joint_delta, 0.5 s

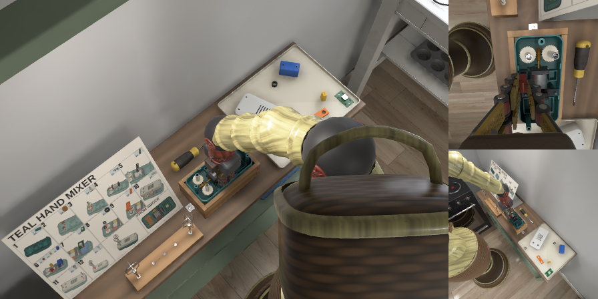R joints -24 0 41 106 0 33 -87, 438 185 151, 1 0 -100, 93 37 1, 12. Torso joints 312. Base. Camera -38 339 1439, 39 -13 -91, -33 -94 -1

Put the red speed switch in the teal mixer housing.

R502504503498499495499497 B500500500
